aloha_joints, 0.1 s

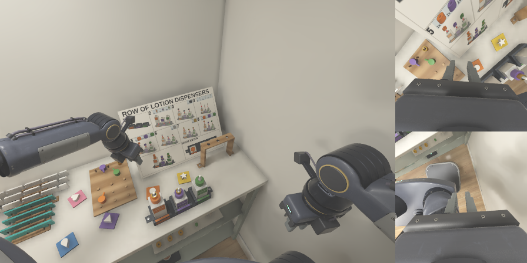R joints -14 -37 -3 132 -21 89 14, 169 -270 240, 0 0 -100, 0 -100 0, 20. L joints 20 34 41 99 -46 54 7, 511 144 141, 21 -14 -97, -55 -84 0, 29. Torso joints 529. Base. Camera 52 -15 697, 71 -13 -69, -17 -98 0
[0.357, 0.592, 0.723, 1.728, -0.806, 0.940, 0.118, 0.26, -0.252, -0.639, -0.049, 2.301, -0.372, 1.558, 0.238, 0.18, 0.529, 0.000, 0.000, 0.000]

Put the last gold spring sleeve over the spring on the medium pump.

[0.444, 0.676, 0.741, 1.595, -0.806, 0.983, -0.100, 0.26, -0.251, -0.638, -0.049, 2.303, -0.372, 1.556, 0.238, 0.18, 0.530, 0.000, 0.000, 0.000]
